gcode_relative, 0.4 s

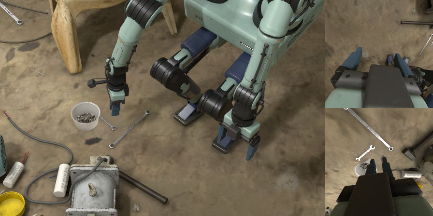R 290 -248 141, 8 -1 -100, 54 84 3, 22. L 296 275 399, 0 0 -100, 0 -100 0, 94. Camera 1221 717 1671, -52 -41 -75, -66 75 5

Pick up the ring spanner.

T1 G91 G1 X-6.8 Y22.4 Z-54.1 A-1.5 B-1.4 C27.2 S22.1
